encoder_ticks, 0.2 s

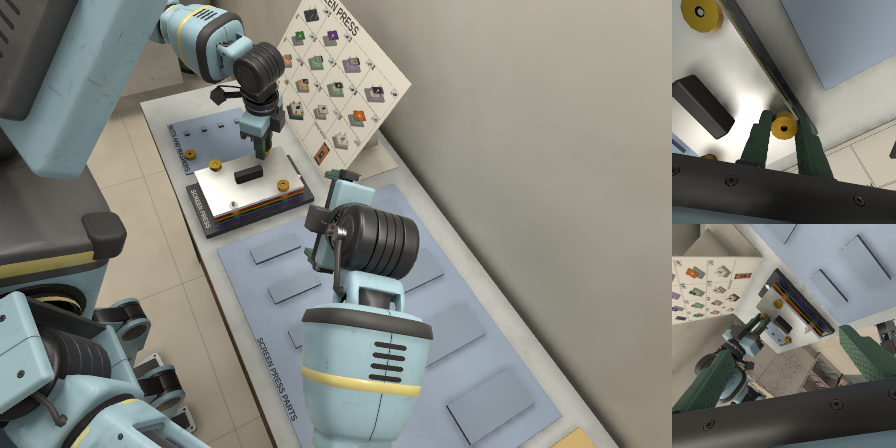R joints 132 71 -80 116 -57 69 90, 459 -225 1100, 20 66 -73, -60 -50 -62, 110. L joints 122 23 -91 92 93 -90 -165, 528 80 923, 0 0 -100, 80 60 0, 25. Torso joints 381. Base. Camera 219 -501 1631, 39 39 -83, 81 -58 10
3555,2853,1136,3366,1398,2832,3068,110,3433,2313,1018,3090,3102,1022,170,25,381,0,0,2048

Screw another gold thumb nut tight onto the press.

3555,2853,1137,3365,1398,2832,3068,110,3433,2314,1017,3092,3101,1023,176,40,381,0,0,2048
